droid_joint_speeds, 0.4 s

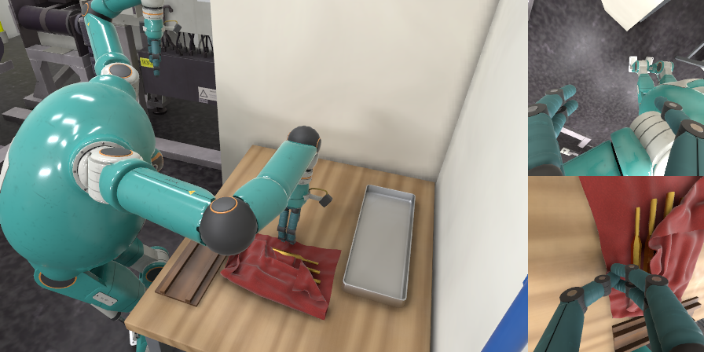R joints 104 83 -70 110 -82 106 -2, 443 -333 907, -18 -24 -95, -56 -77 30, 0, tips 0 -3 144, 12 2 145, -12 2 145. L joints 104 128 -28 134 -30 112 -39, 197 327 1101, -10 -1 -99, -1 -100 1, 106, tips 0 62 145, 12 -61 146, -12 -61 146. Torso joints 386. Base. Camera 209 -950 1583, 21 77 -60, 97 -26 1

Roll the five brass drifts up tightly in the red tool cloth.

[-0.06, 0.12, 0.00, 0.08, -0.01, -0.05, -0.04, 1.00, 0.000, 0.010, -0.005, 0.000, -0.008, -0.003, 0.000, -0.008, -0.003, 0.00, 0.00, 0.00, 0.00, 0.00, 0.00, 0.00, 0.15, 0.000, 0.000, 0.000, 0.000, 0.000, 0.000, 0.000, 0.000, 0.000, 0.000, 0.000, 0.000, 0.000]
